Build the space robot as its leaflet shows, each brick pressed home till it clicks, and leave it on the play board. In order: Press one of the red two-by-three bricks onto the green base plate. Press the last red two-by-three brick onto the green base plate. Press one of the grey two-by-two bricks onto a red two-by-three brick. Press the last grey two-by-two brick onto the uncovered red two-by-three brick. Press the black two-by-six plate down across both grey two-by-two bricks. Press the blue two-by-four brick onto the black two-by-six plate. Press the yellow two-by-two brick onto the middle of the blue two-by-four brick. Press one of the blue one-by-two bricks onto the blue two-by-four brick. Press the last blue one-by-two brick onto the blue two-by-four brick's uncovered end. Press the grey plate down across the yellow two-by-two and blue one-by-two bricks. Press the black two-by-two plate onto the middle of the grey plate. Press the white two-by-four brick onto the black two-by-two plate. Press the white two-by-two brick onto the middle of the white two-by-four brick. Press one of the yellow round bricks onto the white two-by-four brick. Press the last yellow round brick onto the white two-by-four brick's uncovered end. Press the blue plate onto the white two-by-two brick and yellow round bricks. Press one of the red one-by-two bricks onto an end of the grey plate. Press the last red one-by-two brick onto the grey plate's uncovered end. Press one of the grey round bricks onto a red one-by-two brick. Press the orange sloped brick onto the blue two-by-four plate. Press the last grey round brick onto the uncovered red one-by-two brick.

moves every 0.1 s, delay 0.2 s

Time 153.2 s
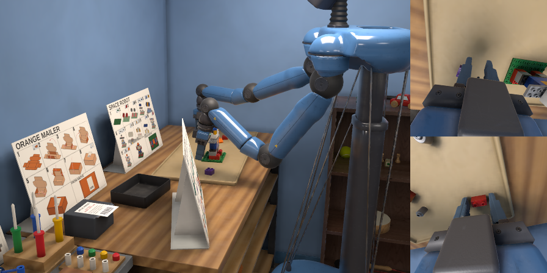C517 R497676852500600500410500544044e558609801 L493663712482598511520492598030e562646668

R501500500500500500468
hold
hold
R500500499
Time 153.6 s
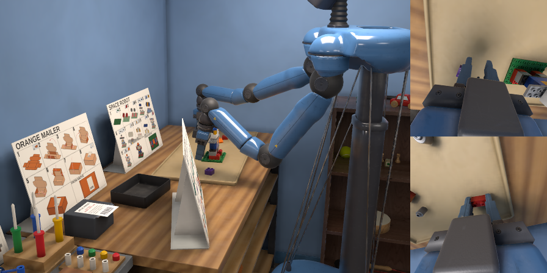C517 R497676852500600500410500544030e559610801 L493663712482598511520492598030e562646668

hold
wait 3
R500498500 L500499500
R500494500e499493501 L500495500e500495500
R500489500e499486501 L501489500e501489500
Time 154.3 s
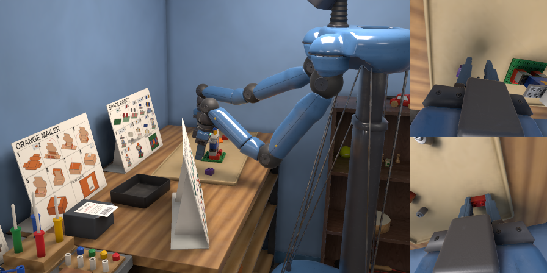C517 R497676852500600500410500544030e559610801 L493663712482598511520492598030e562646669

R500483500e500482500 L501483500e501483500
R501478500e500481500 L501479500e500480500
R501474500e500480500 L500474500e498478501
R501474500e500480500 L500474500e498478501
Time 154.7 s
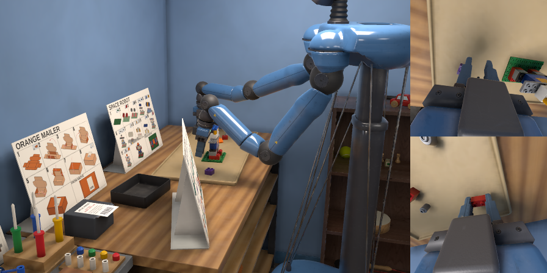C517 R497670852500600500410500544030e559603801 L493657712482598511520492598030e562639669

R500477500e500479500 L500477500e499479500
R500480499e500479500 L500480500e500480500
R500480499e500479500 L500480500e500480500
R501479500e500479500 L500479499e500480500
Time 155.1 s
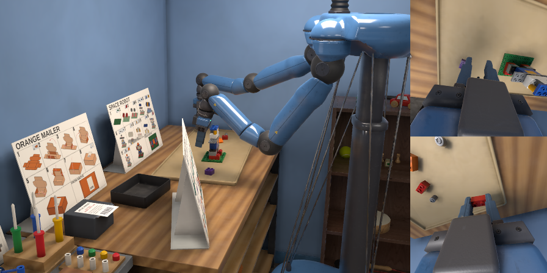C517 R497659852500600500410500544030e559594801 L493646712482598511520492598030e561629669

R501478500e500479500 L500478499e500480500
R500478500e500479500 L501479500e500479500
R500479499e500479500 L501479500e500479500
R500480500e500478500 L500479500e500479500
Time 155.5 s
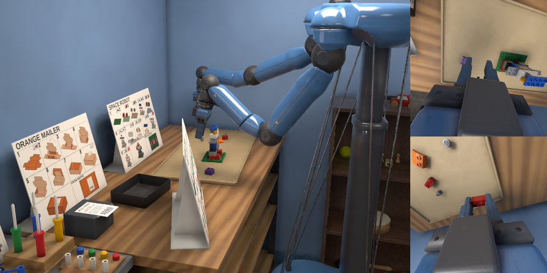C517 R497649852500600500410500544030e559585801 L493637712482598511520492598030e561620669

R500480500e500479500 L500480500e500480500
R500480500e500480500 L500481500e500481500
R501480500e500481500 L500481500e500481500
R501480500e500480500 L500480500e500480500
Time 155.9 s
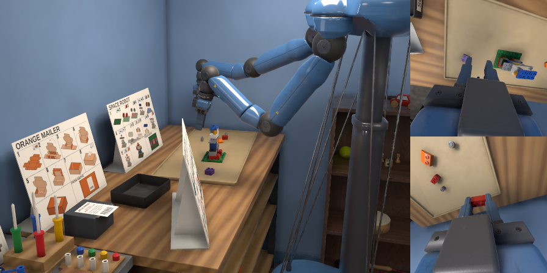C517 R497640852500600500410500544030e559575801 L493628712482598511520492598030e561611669

R500480500e500479500 L501479500e500480500
R500481499e500479500 L501480500e501480500
R500484499e500478500 L500484500e502481498
R500489500e500483500 L500490499e502486498
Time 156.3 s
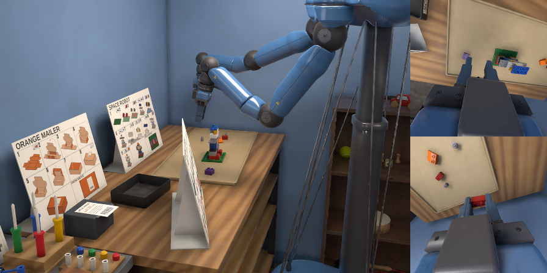C517 R497633852500600500410500544030e559569801 L493620712482598511520492598030e561604669

Re500492500 L500496499
hold
R500499500
hold
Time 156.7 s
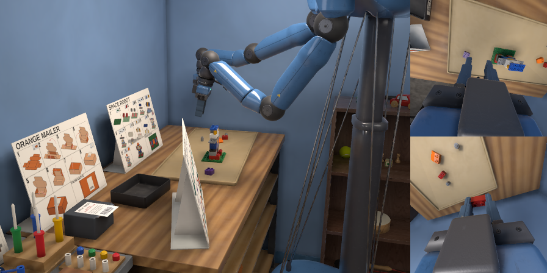C517 R497628852500600500410500544030e558562801 L493616712482598511520492598030e562598668

hold
R503501490500499500500
R505503477500498500500 L501499500
R508508462500496500500
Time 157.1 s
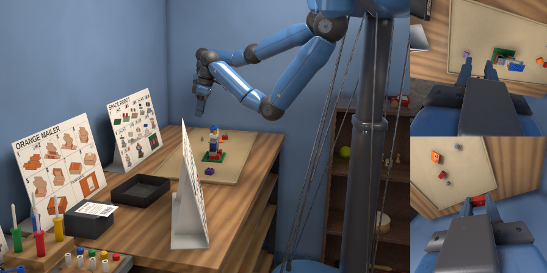C517 R497628851500600500410500544030e559565799 L493616712482598511520492598030e562598668

R510510450500495500500
R512512442500495499500
R512513439499495499500
R512514437499494500500
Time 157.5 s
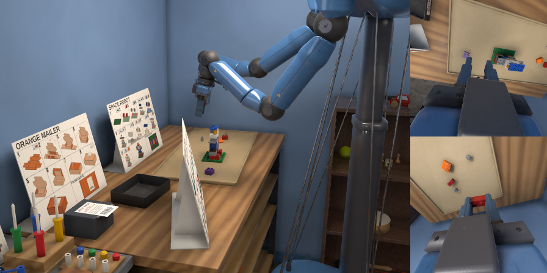C517 R501632833499600501408499538030e567585785 L493616712482598511520492598030e562598668

R513514437499494500500
R513514437499495499500
R512513437500495499500
R512513437500494500500
